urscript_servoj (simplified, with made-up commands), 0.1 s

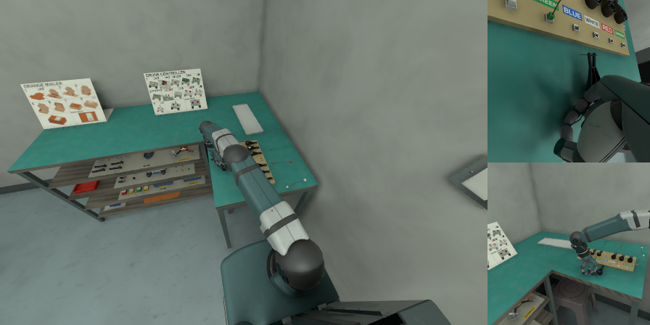R joints -14 75 37 89 150, 671 158 3, 12 34 -93, -74 -59 -31, 0, tips 18 36 106, 19 54 108, 6 44 63. Torso joints 618. Base. Head -14 49. Camera 15 154 746, 64 -16 -75, -25 -97 0
servoj([-0.2469, 1.3101, 0.6421, 1.5555, 2.6244])
rq_move(255)
set_thumb([0.018, 0.036, 0.106])
set_index([0.019, 0.054, 0.108])
set_middle([0.006, 0.044, 0.063])
set_torso([0.618])
set_base([0.000, 0.000, 0.0000])
set_head([-0.2513, 0.8551])

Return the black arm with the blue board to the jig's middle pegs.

servoj([-0.2464, 1.3103, 0.6424, 1.5543, 2.6241])
set_thumb([0.018, 0.035, 0.106])
set_index([0.019, 0.056, 0.107])
set_middle([0.006, 0.043, 0.068])
set_base([0.000, 0.000, 0.0001])
